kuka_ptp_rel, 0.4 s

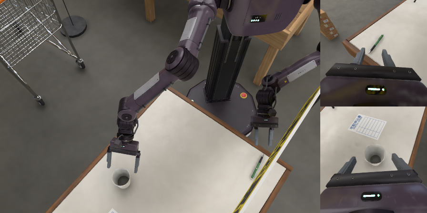R joints 87 23 138 66 36 -32 12, 547 -624 126, 69 -21 -69, -29 -96 0, 106. L joints 23 24 -88 86 47 -40 -138, 491 8 68, 85 -14 -51, -17 -99 0, 50. Torso joints 845. Camera 922 -468 1343, -47 2 -88, 11 99 -3

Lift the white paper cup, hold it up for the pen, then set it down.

R: PTP_REL {A1 -1.01, A2 0.11, A3 -0.04, A4 -1.28, A5 -0.31, A6 0.09, A7 1.00}
R: GRIP(102.0)
L: PTP_REL {A1 0.15, A2 -0.63, A3 0.32, A4 -1.30, A5 -0.88, A6 0.32, A7 0.68}
L: GRIP(46.7)
SET_torso({t1 -1.1})
